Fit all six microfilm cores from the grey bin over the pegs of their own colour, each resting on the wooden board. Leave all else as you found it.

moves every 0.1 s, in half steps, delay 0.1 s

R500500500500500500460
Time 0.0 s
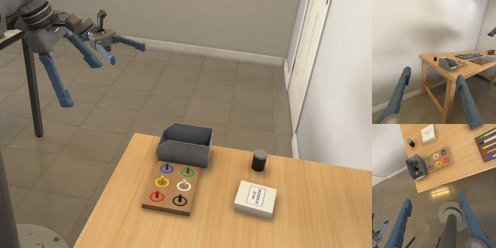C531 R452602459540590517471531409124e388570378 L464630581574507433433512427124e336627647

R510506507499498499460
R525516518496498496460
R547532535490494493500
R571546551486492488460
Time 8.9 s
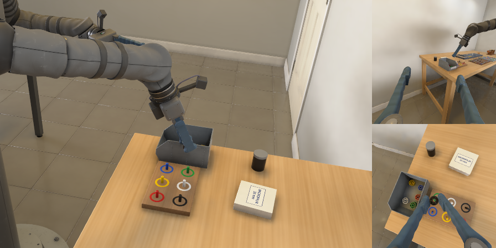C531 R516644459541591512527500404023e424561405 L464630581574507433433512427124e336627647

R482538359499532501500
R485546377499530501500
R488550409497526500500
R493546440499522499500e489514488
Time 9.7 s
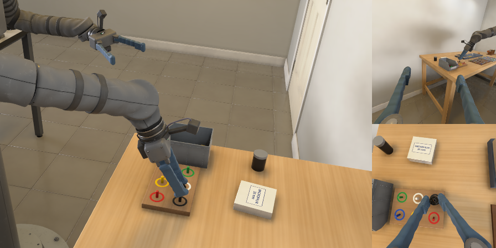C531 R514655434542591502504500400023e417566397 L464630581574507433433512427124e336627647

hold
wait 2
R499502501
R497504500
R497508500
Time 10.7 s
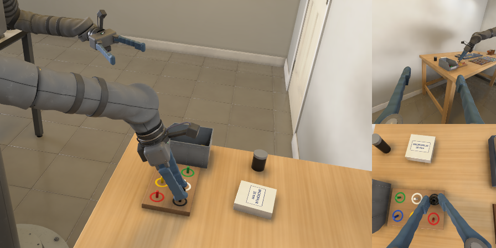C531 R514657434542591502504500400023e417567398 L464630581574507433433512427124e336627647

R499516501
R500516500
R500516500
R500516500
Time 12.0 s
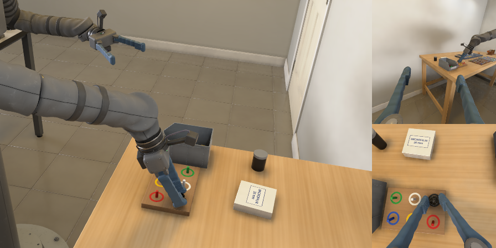C531 R514662434542591501503500400034e418570398 L464630581574507433433512427124e336627647

hold
R500502500
R497484500
R497460500
R496442510501492499500
R494436525502482496500
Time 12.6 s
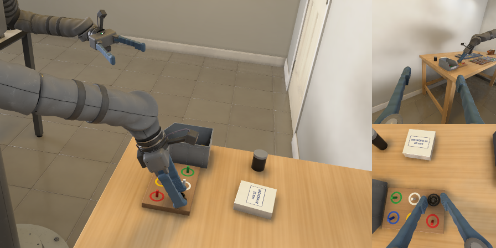C531 R513659435542591502504500400036e417568397 L464630581574507433433512427124e336627647

R493442545504468493500
R493450559506458492500
R493456568506452492500
R492460573507450490500
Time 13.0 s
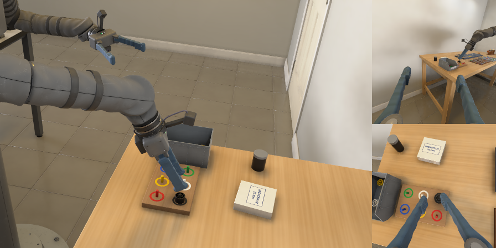C531 R512651440544589509517501401036e415565395 L464630581574507433433512427124e336627647

R491462572507448490500
R491466572509448492500
R491468572509448492500
R491474575509448492500
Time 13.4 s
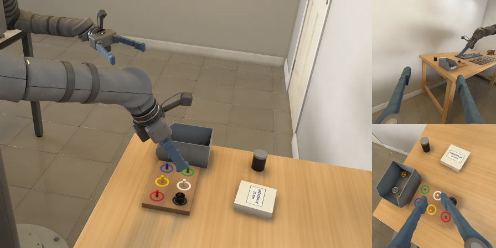C531 R511645451544587524544503410036e414565394 L464630581574507433433512427124e336627647

R491478575509448489500
R488486575509448489500
R488492575509448489500
R488498577507448490500
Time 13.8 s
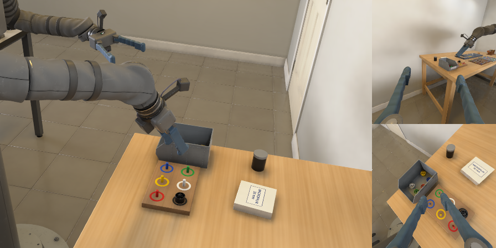C531 R509641463539583540567504426036e415567395 L464630581574507433433512427124e336627647

R488506577507448490500
R488512577507448490500
R487516570509452492500
R488516566509456492500
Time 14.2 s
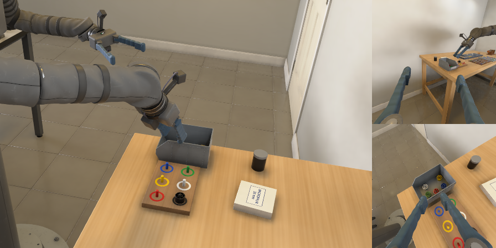C531 R507641475530580553585502448036e418571399 L464630581574507433433512427124e336627647

R490512548506468494500e521518525
R494508528
hold
hold
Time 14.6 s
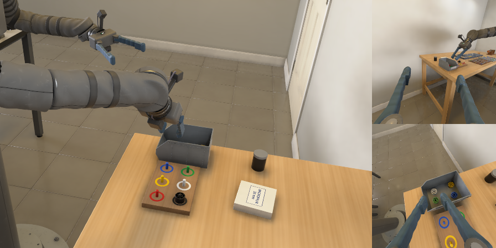C531 R505644484521577560594501466036e421575403 L464630581574507433433512427124e336627648

hold
hold
R507518516500500500493
R513538531
R520562553
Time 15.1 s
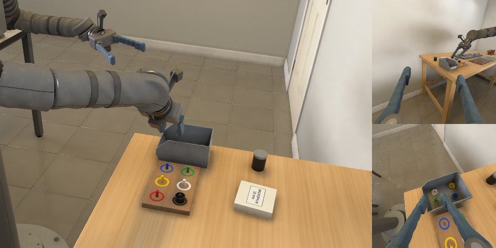C531 R505644484521577561594500467036e422575403 L464630581574507433433512427124e336627647

R524576566
R522576561
R519568549
R511554529500500497500
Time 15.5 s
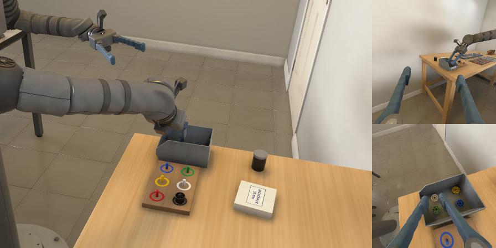C531 R509655493520577561595501468029e427581412 L464630581574507433433512427124e336627647

R505546514
R501534504
R500524503
R500514500
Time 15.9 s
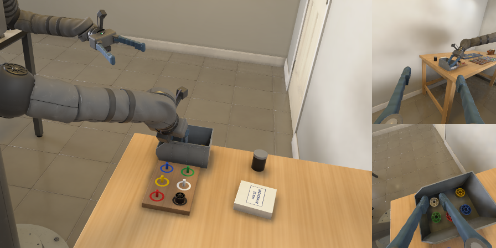C531 R510663497521577561595500468029e428586416 L464630581574507433433512427124e336627648

hold
hold
hold
R500500500
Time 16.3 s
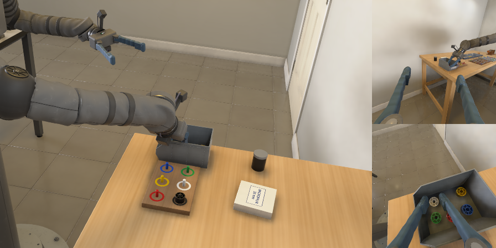C531 R510664497521576561595500468029e428587417 L464630581574507433433512427124e336627647

hold
R500500500500500500485
hold
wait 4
R500496500
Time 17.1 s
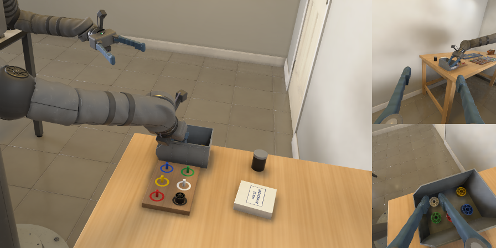C531 R510664497521576561595500468023e428587417 L464630581574507433433512427124e336627647

R501480499
R500456497
R499424490
R498400477
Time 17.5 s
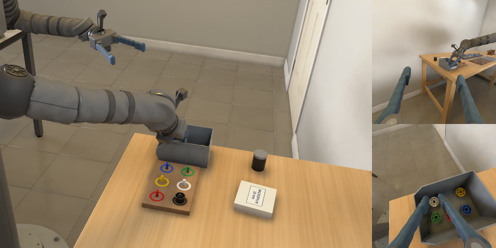C531 R510662497521576561595500467023e428586416 L464630581574507433433512427124e336627647

R501394455500506500500
R505404429500514503500
R511432401501526501500
R516458380501536501500e451462434
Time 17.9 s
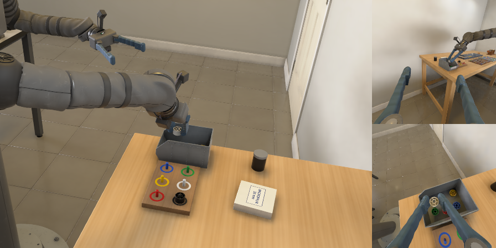C531 R510647491523577560594499465023e426577409 L464630581574507433433512427124e336627647

R519482363500544500500
R522494358500546500500
R522510363500548500500
R520524373500548500500
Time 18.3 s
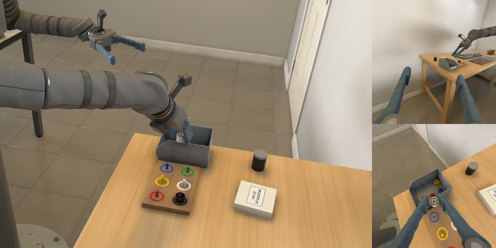C531 R514641468537576553582500443023e416572397 L464630581574507433433512427124e336627647

R517548399500548500500
R512564425499544499500
R508564454499534499500
R503556475499526499500
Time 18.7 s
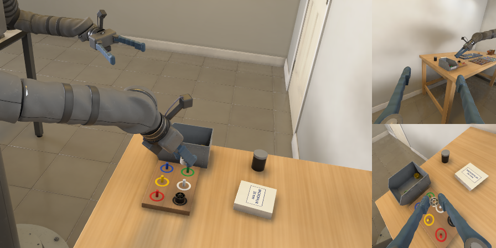C531 R517649453549576542565500424023e412574393 L464630581574507433433512427124e336627647

R503540486500516500500
R502526493500510500500
hold
hold
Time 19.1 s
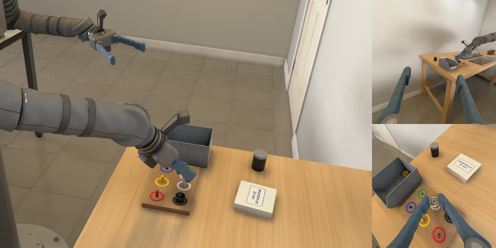C531 R517655450552576538558500419023e412575393 L464630581574507433433512427124e336627647

R500504500
hold
hold
R500500500
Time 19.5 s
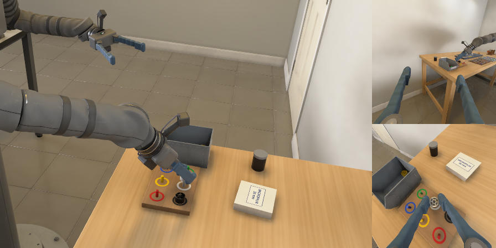C531 R517656450553576537557500418023e412575393 L464630581574507433433512427124e336627647

hold
R499500501
R497502500
R497504500
R497508500
R499510501
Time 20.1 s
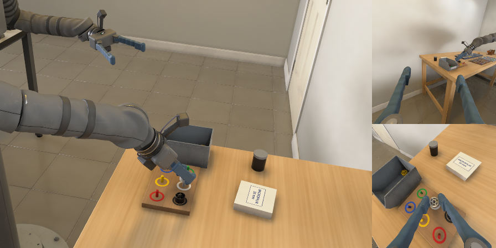C531 R517656450553576537558500418023e412575393 L464630581574507433433512427124e336627647

R500512500
R500516500
R500516500
R500514500
